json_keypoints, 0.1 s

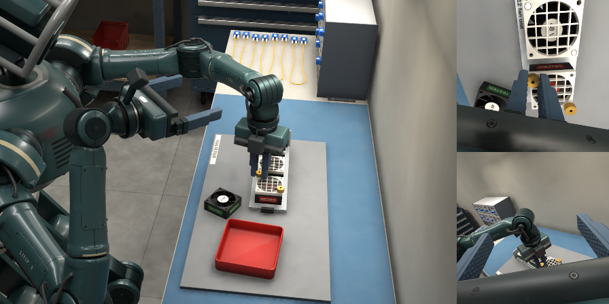R 417 -141 356, 72 69 -7, 68 -73 -8, 110. L 535 43 67, 0 0 -100, 96 -29 0, 14. Base. Camera 563 -1094 917, -7 81 -58, 99 10 2
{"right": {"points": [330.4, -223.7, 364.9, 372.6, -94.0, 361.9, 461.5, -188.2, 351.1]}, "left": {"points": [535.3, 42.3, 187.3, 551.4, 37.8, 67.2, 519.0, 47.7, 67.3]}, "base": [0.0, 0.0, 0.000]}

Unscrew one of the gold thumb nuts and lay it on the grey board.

{"left": {"points": [535.5, 42.5, 187.1, 545.0, 44.7, 67.1, 525.4, 41.1, 67.1]}, "base": [-0.2, -0.1, 0.000]}
